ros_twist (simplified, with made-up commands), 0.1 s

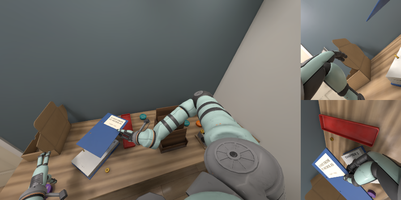R 461 -128 168, 82 56 15, 17 2 -99, 0, tips 12 32 104, 19 43 105, 4 42 105. L 502 186 100, 64 -6 -77, -76 7 -64, 81, tips 13 25 95, 18 -104 95, 3 -104 96. Base. Camera 109 -53 645, 62 -49 -61, -59 -81 5

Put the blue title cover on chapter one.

right_twist: {linear: {x: 0.016, y: 0.171, z: -0.076}, angular: {x: 0.32, y: 0.58, z: -0.30}}
right_gripper: {position: 0.000}
right_thumb: {thumb_x: 0.000, thumb_y: 0.000, thumb_z: 0.000}
right_index: {index_x: 0.000, index_y: 0.000, index_z: 0.000}
right_middle: {middle_x: 0.000, middle_y: 0.000, middle_z: 0.000}
left_twist: {linear: {x: 0.000, y: 0.000, z: 0.000}, angular: {x: 0.00, y: 0.00, z: 0.00}}
left_gripper: {position: 0.081}
left_thumb: {thumb_x: 0.000, thumb_y: 0.000, thumb_z: 0.000}
left_index: {index_x: 0.000, index_y: 0.000, index_z: 0.000}
left_middle: {middle_x: 0.000, middle_y: 0.000, middle_z: 0.000}
cmd_vel: {linear: {x: 0.000, y: 0.000}, angular: {z: 0.00}}
